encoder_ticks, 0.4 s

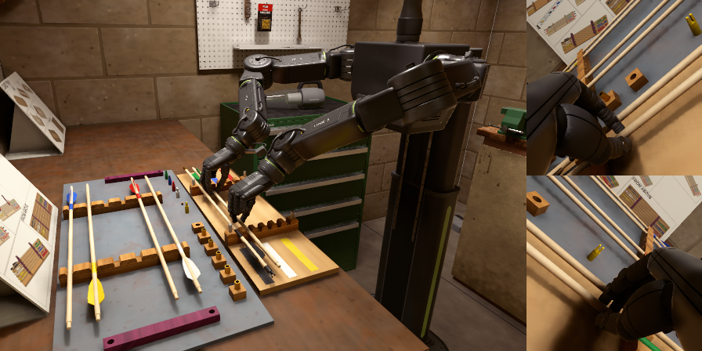R joints 87 26 -112 94 33 -59 94, 607 -63 41, 17 0 -99, 99 1 17, 5, tips 13 30 105, 20 48 106, 6 48 105, -8 34 52, -18 33 47. L joints 94 31 -122 98 33 -53 100, 605 116 42, 17 0 -98, -98 -1 -17, 0, tips 13 -30 105, 13 -48 106, 6 -36 60, -8 -35 53, -18 -33 48. Torso joints 782. Base. Camera 883 832 445, -40 -84 -36, -91 42 1
3036,2340,776,3114,2423,1374,3115,5,13,30,105,20,48,106,6,48,105,-8,34,52,-18,33,47,3120,2399,659,3161,2421,1440,3181,0,13,-30,105,13,-48,106,6,-36,60,-8,-35,53,-18,-33,48,782,0,0,2048

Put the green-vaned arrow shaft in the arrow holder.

3036,2340,776,3113,2423,1374,3115,11,13,26,105,20,50,106,6,51,105,-9,35,52,-17,33,47,3120,2399,659,3161,2422,1440,3181,4,13,-26,105,13,-50,106,6,-36,60,-8,-35,52,-18,-33,48,782,0,0,2048
